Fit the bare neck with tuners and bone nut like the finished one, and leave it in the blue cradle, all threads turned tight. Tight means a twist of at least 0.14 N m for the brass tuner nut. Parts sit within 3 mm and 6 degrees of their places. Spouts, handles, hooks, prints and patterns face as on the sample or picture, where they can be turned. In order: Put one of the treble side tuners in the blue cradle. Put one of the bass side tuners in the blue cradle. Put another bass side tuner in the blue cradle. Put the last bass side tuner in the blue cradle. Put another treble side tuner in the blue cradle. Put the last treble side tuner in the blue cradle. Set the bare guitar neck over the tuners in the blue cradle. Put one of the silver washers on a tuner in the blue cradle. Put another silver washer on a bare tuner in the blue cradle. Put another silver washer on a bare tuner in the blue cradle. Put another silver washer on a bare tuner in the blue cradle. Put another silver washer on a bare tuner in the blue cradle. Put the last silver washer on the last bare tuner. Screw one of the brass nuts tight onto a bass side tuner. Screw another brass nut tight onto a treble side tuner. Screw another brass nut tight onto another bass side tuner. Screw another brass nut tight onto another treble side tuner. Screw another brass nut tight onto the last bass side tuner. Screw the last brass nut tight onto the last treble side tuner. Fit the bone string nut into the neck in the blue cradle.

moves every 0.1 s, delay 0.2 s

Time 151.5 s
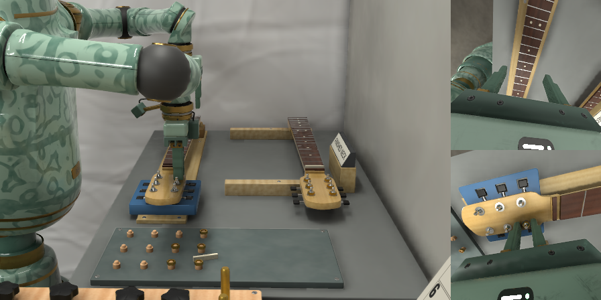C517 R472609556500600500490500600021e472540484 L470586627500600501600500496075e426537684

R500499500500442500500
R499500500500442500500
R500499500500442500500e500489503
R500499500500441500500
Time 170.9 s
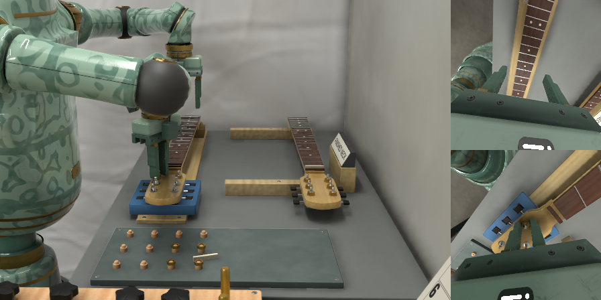C517 R461608557500600499545501589020e472545485 L470586627500600501600500496075e426537684

R500499500500441501500
R500499500500442501500
R500499500500442500500
R499499500500442500500
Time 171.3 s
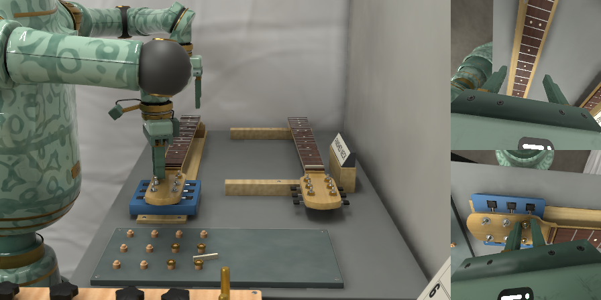C517 R461608556499600499464500593020e473537487 L470587627500600501600500496075e426537684

R500499500500442501500
R500500500500442501500
R500500499500442500500
R499499499500442500500
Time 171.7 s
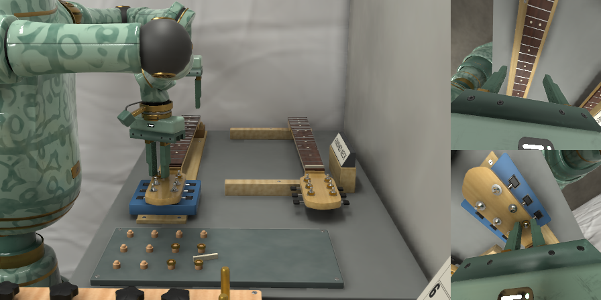C517 R461608556499600499407500536020e473530489 L470586627500600501600500496075e426537684

R499499500500442501500
R499500500500442501500
R500500500500441501500
R500499499500441500500
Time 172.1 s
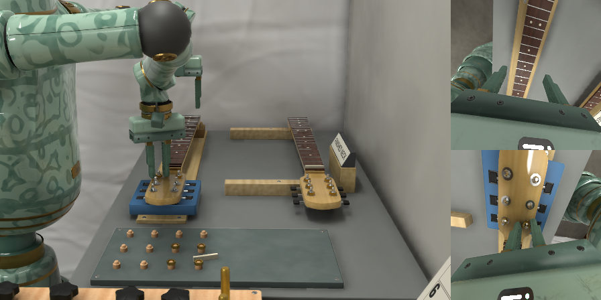C517 R461608556500600499411499455020e473524491 L470586627500600501600500496075e426537684

R500499500500442500500
R500499500500442500500
R499500500500442501500e499494503
R500500500500441501500
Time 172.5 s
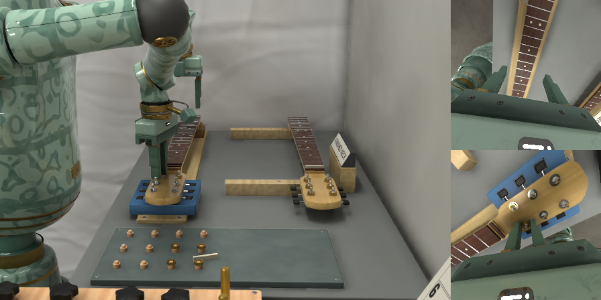C517 R461608556500600499474499403020e472518494 L470586627500600501600500496075e426537684

R500500500500442501500
R500498500500442500500
R499499500500442500500
R499500500500454500500
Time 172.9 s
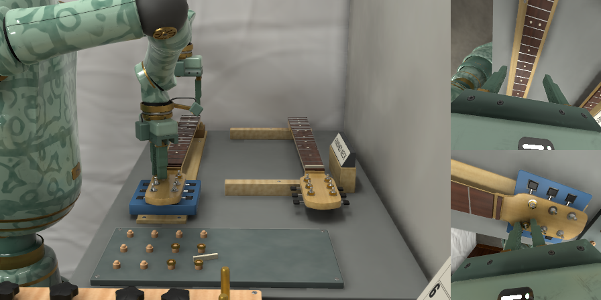C517 R461609556499600500555500416020e471515495 L470586627500600501600500496075e426537684

R500500500500476500500
hold
hold
R499499499500501500480
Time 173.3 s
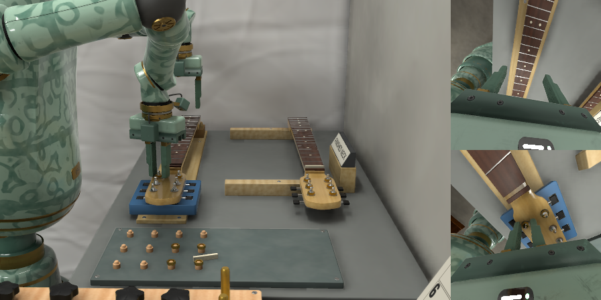C517 R461609556499600500593501464020e470513497 L470586627500600501600500496075e426537684

hold
R500500500
hold
hold
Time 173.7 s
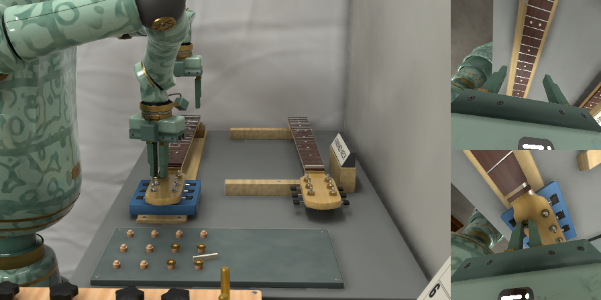C517 R461608556499600500593501464012e470513497 L470586627500600501600500496075e426537684

hold
R500500500500523499500
R500500500500546499500
R500500500500557500500
R500500500500558500500
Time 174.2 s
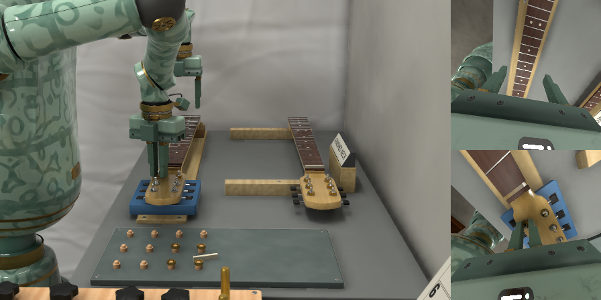C517 R461608556499600499589500454012e470513497 L470586627500600501600500496075e426537684

R500500500500559499500
R500500500500558499500
R500500500501558500500
R500500500501558500500
